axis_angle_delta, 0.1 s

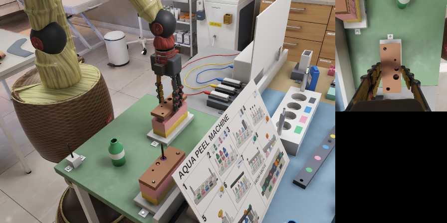R 509 -79 1005, 0 0 -100, -94 35 0, 55. Base. Camera 743 -865 1569, -24 77 -60, 97 24 -7

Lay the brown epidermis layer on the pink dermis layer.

position: 0.0 0.0 -0.6; gripper: 4.5
base: 0.0 0.0 0.0
